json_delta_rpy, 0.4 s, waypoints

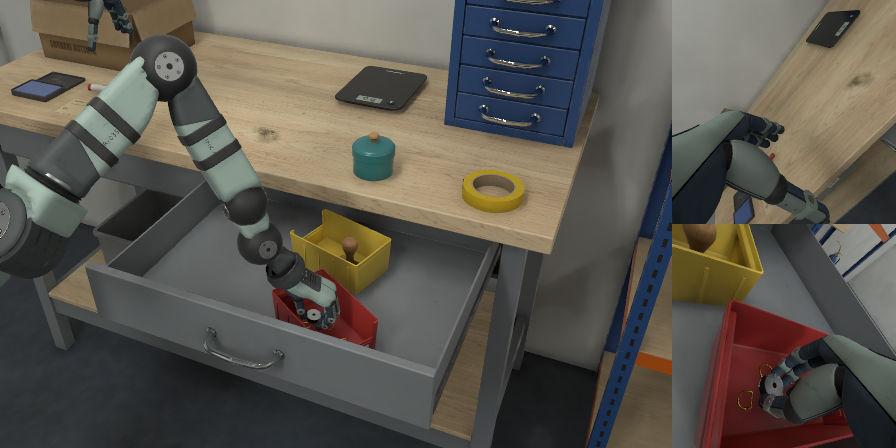R 368 -499 41, 8 15 -99, 38 -92 -11, 18, tips 13 22 104, 18 54 105, 3 52 105, -11 48 102. L 526 -19 419, 0 0 -100, -100 0 0, 81, tips 13 10 103, 18 -89 104, 3 -89 105, -11 -90 102. Camera -419 -903 852, 74 34 -57, 41 -91 -1

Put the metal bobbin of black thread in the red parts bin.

{"right": {"position": {"x": 1.3, "y": 0.7, "z": -20.6}, "rotation": {"roll": -0.1, "pitch": -0.1, "yaw": -0.1}, "grip": 0.05, "thumb": {"thumb_x": 0.9, "thumb_y": 6.6, "thumb_z": -1.3}, "index": {"index_x": -0.4, "index_y": -6.3, "index_z": -1.7}, "middle": {"middle_x": 0.1, "middle_y": -1.0, "middle_z": -0.3}, "ring": {"ring_x": 0.0, "ring_y": 0.5, "ring_z": 0.0}}, "left": {"position": {"x": -0.8, "y": 0.2, "z": 0.3}}}
